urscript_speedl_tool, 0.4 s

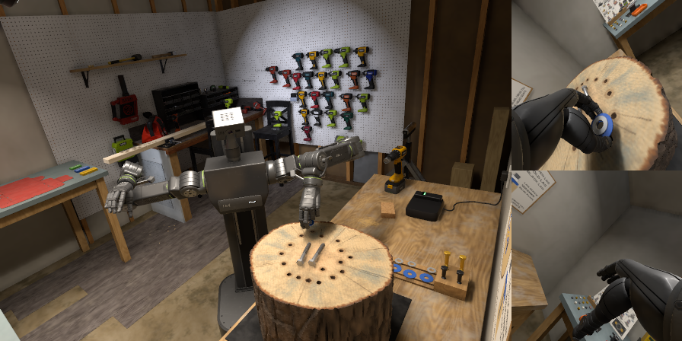R -499 466 896, 4 77 -64, 5 -64 -76, 81, tips 13 -10 103, 18 89 104, 3 90 105, -11 90 102, -24 88 86. L 101 567 878, 1 100 1, 38 -1 92, 37, tips 13 -13 104, 20 -63 106, 5 -63 105, -8 -35 49, -18 -35 44. Base. Camera 1566, -5 38 92, 99 12 0

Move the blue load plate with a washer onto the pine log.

speedl(in_tool([-0.001, 0.000, 0.000, 0.00, 0.00, 0.00]), a=5) # right
rq_move(0) # right
set_thumb([0.000, 0.000, 0.000]) # right
set_index([0.000, 0.000, 0.000]) # right
set_middle([0.000, 0.000, 0.000]) # right
set_ring([0.000, 0.000, 0.000]) # right
set_little([0.000, 0.000, 0.000]) # right
speedl(in_tool([0.070, -0.140, 0.018, 0.01, 0.01, 0.03]), a=5) # left
rq_move(184) # left
set_thumb([0.000, 0.000, 0.000]) # left
set_index([0.000, 0.000, 0.000]) # left
set_middle([0.000, 0.000, 0.000]) # left
set_ring([0.000, 0.000, 0.000]) # left
set_little([0.000, 0.000, 0.000]) # left
set_base([0.000, 0.000, 0.000])
